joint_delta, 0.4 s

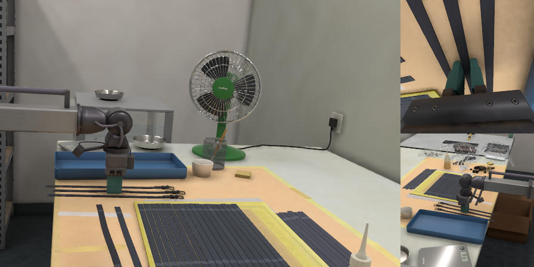R joints -1 189 213 0 -90 6, 853 11 763, 0 0 -100, 9 100 0, 14. Torso joints 476. Camera 709 -1114 1171, 31 93 -21, 95 -29 10

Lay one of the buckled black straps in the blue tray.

R500500500500500500498 T539
